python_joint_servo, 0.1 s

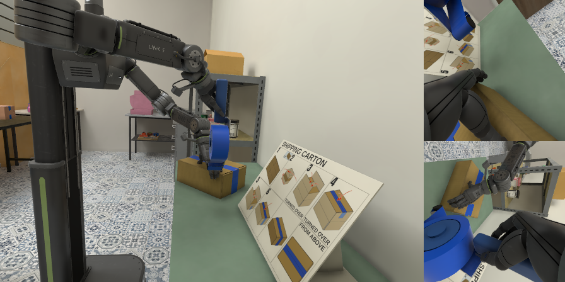R joints 54 77 -62 118 87 -37 -73, 509 -259 1112, 70 -6 -72, -1 99 -10, 16, tips 15 21 105, 16 50 105, 1 48 103, -11 46 100, -24 38 88. L joints 44 9 -72 68 49 -50 -14, 491 -63 848, -1 13 -99, -39 91 12, 81, tips 7 31 88, 18 -110 90, 4 -111 91, -6 -113 86, -26 -106 69. Torso joints 862. Base. Camera 398 -970 1165, 12 97 -20, 99 -11 6
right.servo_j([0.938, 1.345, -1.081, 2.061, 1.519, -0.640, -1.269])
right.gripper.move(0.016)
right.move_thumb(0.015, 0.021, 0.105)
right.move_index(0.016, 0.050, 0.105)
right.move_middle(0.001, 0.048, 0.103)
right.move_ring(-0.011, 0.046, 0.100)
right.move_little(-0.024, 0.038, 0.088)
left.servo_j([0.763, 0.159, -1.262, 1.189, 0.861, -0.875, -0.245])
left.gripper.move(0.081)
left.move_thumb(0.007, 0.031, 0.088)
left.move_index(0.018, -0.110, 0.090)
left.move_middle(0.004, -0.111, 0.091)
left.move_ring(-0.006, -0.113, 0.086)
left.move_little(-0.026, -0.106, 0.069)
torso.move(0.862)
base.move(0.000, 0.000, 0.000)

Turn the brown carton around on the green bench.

right.servo_j([0.942, 1.343, -1.080, 2.059, 1.519, -0.647, -1.268])
right.gripper.move(0.001)
right.move_thumb(0.012, 0.047, 0.096)
right.move_index(0.016, 0.039, 0.101)
right.move_middle(0.005, 0.034, 0.095)
right.move_ring(-0.011, 0.044, 0.099)
right.move_little(-0.019, 0.036, 0.087)
left.servo_j([0.724, 0.055, -1.161, 1.056, 0.508, -0.861, 0.269])
left.move_thumb(0.020, 0.030, 0.090)
left.move_middle(0.003, -0.111, 0.091)
left.move_ring(-0.012, -0.109, 0.089)
left.move_little(-0.026, -0.106, 0.070)
